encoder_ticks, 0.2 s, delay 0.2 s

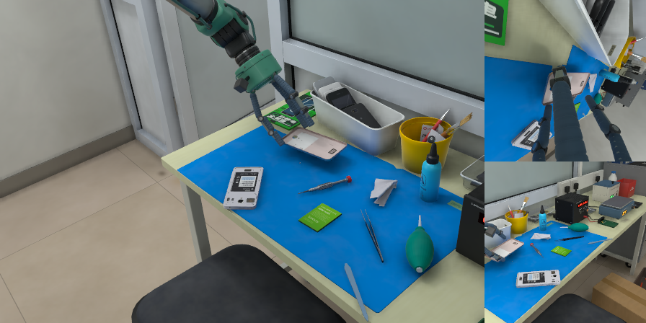R joints -17 60 20 51 -47 63 -21, 959 78 66, 13 -64 -76, 88 -28 38, 89. Torso joints 159. Camera 240 -756 710, 46 70 -55, 79 -60 -11
1858,2734,2280,2623,1516,2767,1805,89,159

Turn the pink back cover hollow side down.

1842,2632,2331,2664,1467,2811,2191,86,159
